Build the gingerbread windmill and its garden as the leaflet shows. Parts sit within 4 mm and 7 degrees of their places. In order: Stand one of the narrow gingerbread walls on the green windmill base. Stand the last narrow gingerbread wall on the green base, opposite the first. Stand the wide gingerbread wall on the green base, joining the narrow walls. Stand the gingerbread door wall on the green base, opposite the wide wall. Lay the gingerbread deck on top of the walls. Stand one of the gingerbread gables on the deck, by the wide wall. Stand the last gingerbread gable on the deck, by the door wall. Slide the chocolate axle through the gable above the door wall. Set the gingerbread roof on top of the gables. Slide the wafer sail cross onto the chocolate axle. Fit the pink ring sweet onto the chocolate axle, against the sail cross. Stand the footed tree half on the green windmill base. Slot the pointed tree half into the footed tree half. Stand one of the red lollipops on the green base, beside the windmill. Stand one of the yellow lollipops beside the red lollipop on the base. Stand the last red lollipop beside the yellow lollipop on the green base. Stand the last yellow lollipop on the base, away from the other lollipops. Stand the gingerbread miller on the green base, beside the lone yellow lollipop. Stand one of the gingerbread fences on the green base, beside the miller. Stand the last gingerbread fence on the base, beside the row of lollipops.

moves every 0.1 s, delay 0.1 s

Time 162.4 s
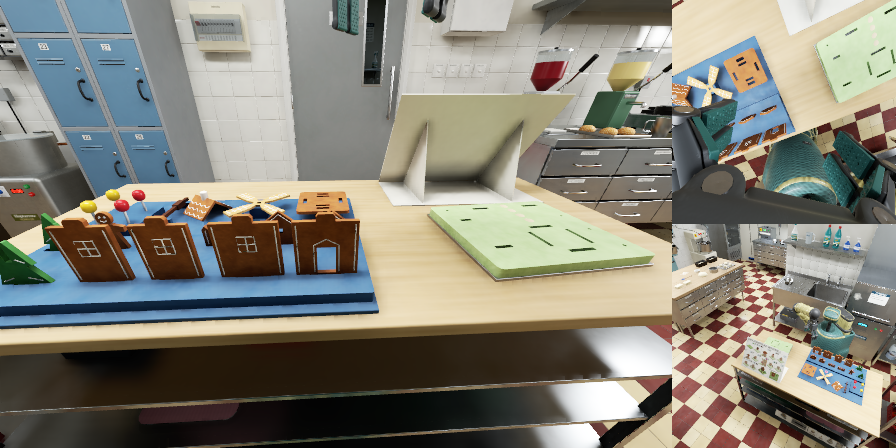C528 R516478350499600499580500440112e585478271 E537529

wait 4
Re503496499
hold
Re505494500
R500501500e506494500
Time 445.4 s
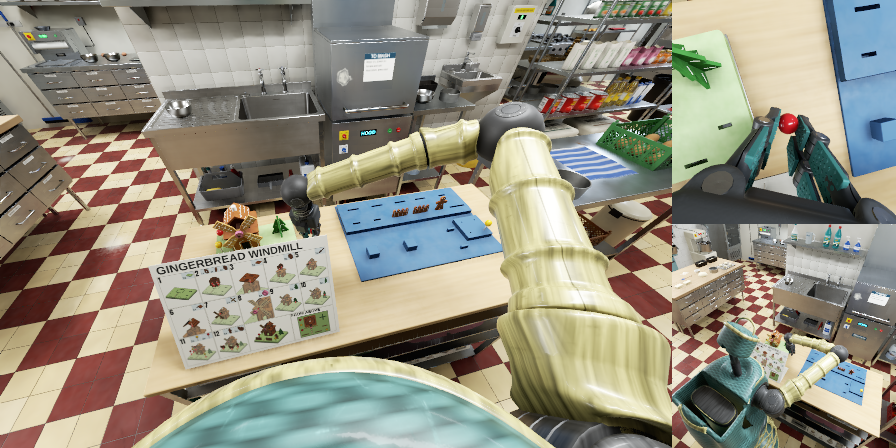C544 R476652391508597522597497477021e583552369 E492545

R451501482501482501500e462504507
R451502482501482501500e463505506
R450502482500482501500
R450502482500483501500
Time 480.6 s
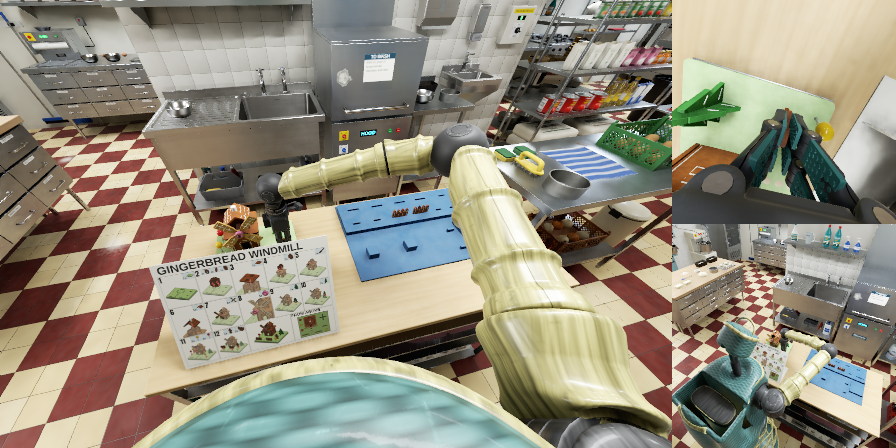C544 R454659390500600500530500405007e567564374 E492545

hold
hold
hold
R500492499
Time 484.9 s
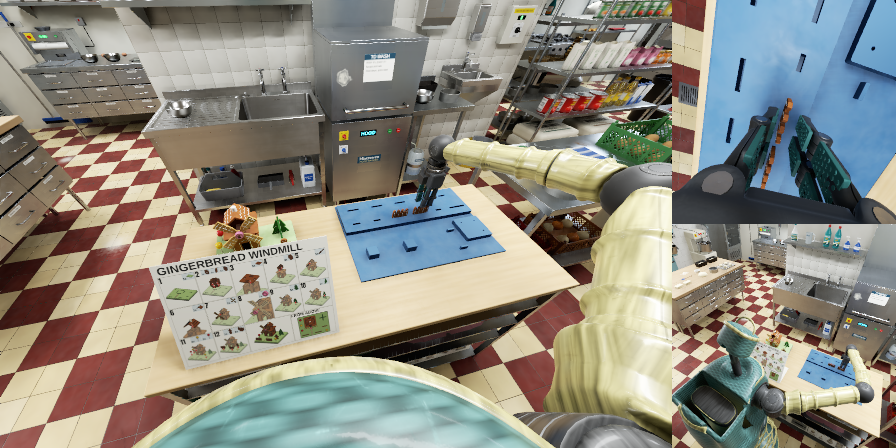C545 R590656442499600499523499403026e642568339 E492545

hold
hold
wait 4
R500507500500501500500
R500514500
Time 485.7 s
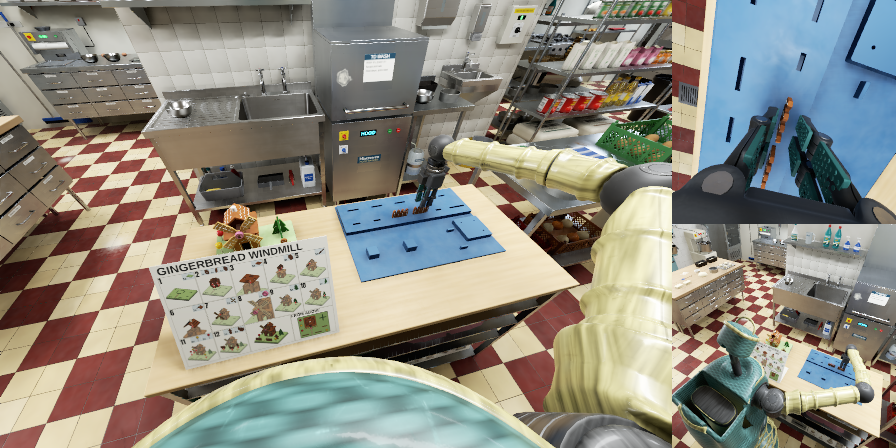C545 R590656442499600499523499403026e642568339 E492545

R499517500
R499516500
R499513499
R499510499
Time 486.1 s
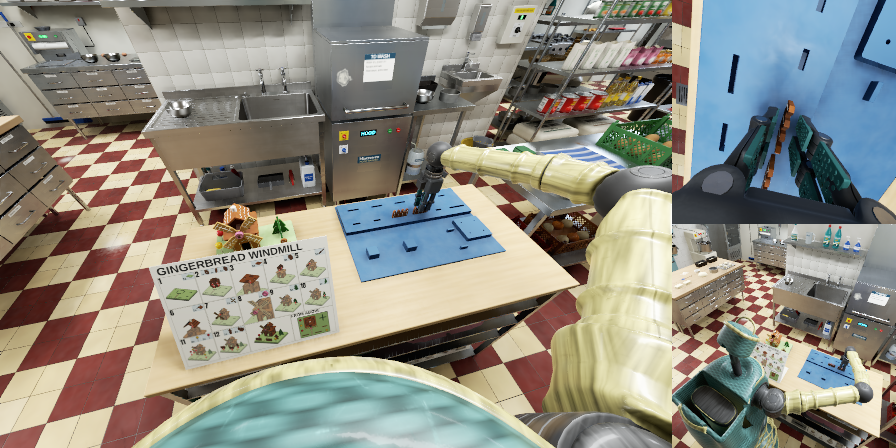C545 R590663442499600499522499403026e641570340 E492545

hold
R500501500
R500499500501501500474
hold
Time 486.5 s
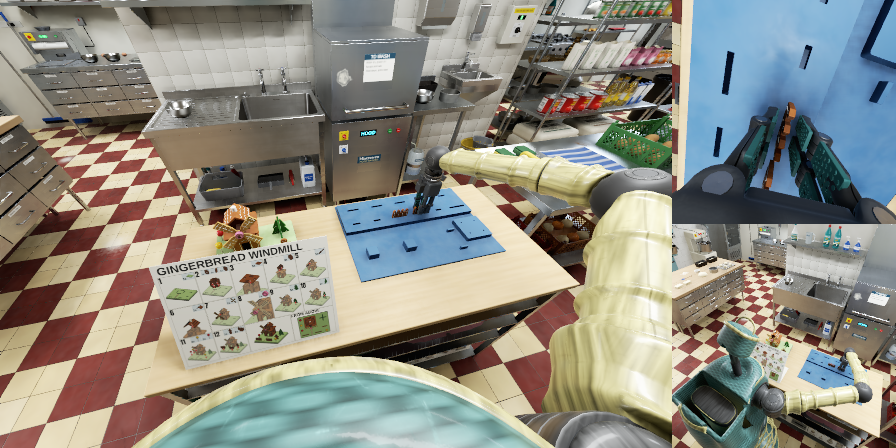C545 R590666442499600499522499403026e641571341 E492545

R499499499500500500500
hold
hold
hold
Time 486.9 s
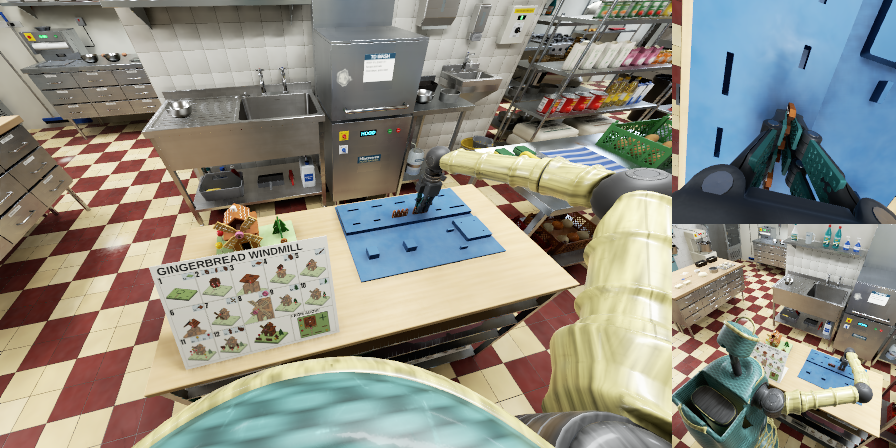C545 R590666442499600499522500402007e641571341 E492545

R499498500
R499492500
R500485500
R500482500
R499484499
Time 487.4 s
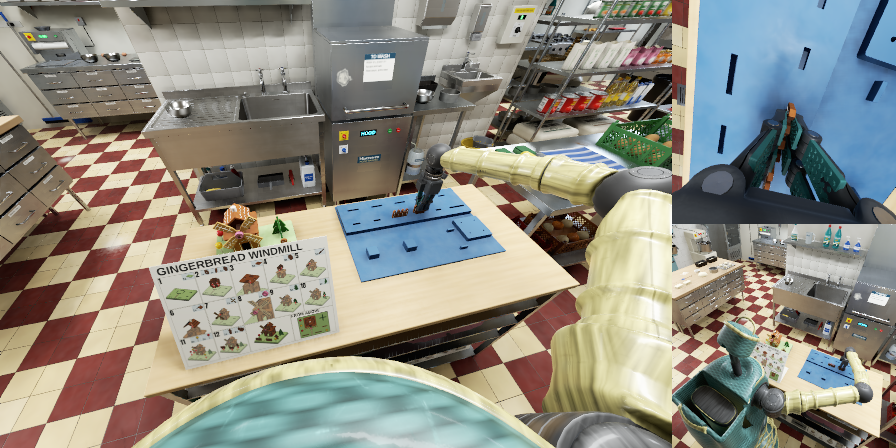C545 R590663442499600499522500402007e642570340 E492545

R499490500
hold
hold
hold
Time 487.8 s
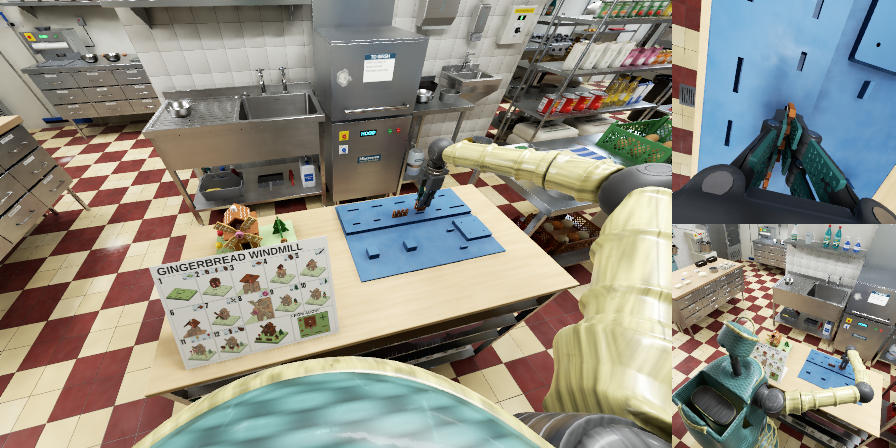C545 R590658443499600499522500402007e642568340 E492545

R493490488
R484481477500499500500e511494489
R472480472e509493490
R460485473500499500500e502492497
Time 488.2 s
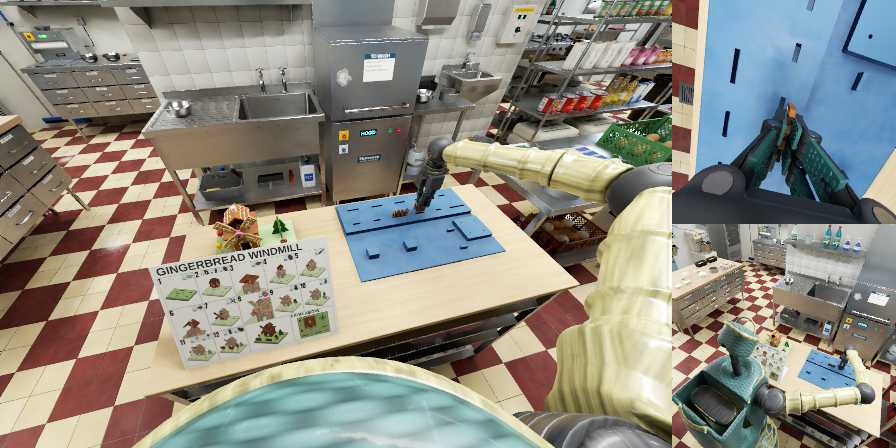C545 R587654437499600500522500403007e645566337 E492545

R453490476e495493504
R450494478499499500500e490494509
R450496479e487496512
R450496481e485498514
